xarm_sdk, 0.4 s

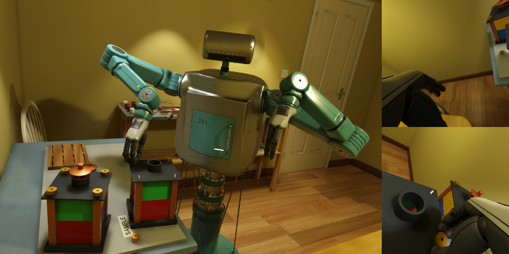R 494 -144 980, 0 0 -100, 100 7 0, 26, tips 15 26 124, 24 67 125, 6 68 125. L 379 285 1100, 0 0 -100, -100 0 0, 96, tips 15 12 123, 21 -106 124, 4 -106 125. Base. Camera 1226 361 1384, -88 -37 -29, -42 90 11
right.set_servo_cartesian([494.3, -144.2, 980.3, 179.7, 0.0, 93.9])
right.set_gripper_position(234)
right.move_thumb(14.8, 26.2, 124.1)
right.move_index(23.7, 67.4, 125.2)
right.move_middle(6.5, 67.9, 124.9)
left.set_servo_cartesian([379.2, 285.5, 1099.6, 179.9, 0.0, -90.0])
left.set_gripper_position(850)
left.move_thumb(15.1, 12.0, 123.1)
left.move_index(21.2, -105.7, 124.2)
left.move_middle(4.1, -106.2, 125.3)
base.move(0.0, 0.0, 0.0)

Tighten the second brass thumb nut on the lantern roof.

right.set_servo_cartesian([494.3, -143.5, 979.6, 179.8, -0.1, 93.6])
right.set_gripper_position(137)
right.move_thumb(15.1, 31.4, 124.1)
right.move_index(23.7, 61.2, 125.3)
right.move_middle(6.5, 62.0, 125.0)
left.set_servo_cartesian([379.1, 285.3, 1099.7, 179.9, 0.0, -90.0])
base.move(0.0, -0.1, 0.0)
